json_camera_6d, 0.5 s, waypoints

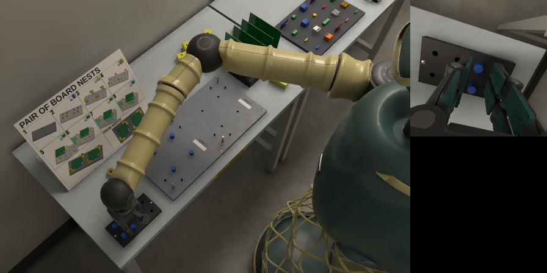R -232 268 1300, 0 50 87, -69 63 -36, 30. Base. Camera 1317, 0 -50 -86
{"arm": {"position": [-0.232, 0.268, 1.300], "rotation": [0.727, 0.594, -0.344, -0.686, 0.631, -0.362], "gripper": 0.030}, "base": [0.000, 0.000, 0.000]}

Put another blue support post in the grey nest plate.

{"arm": {"position": [-0.233, 0.281, 1.325], "rotation": [0.728, 0.594, -0.343, -0.686, 0.628, -0.367], "gripper": 0.030}, "base": [0.000, 0.000, 0.000]}
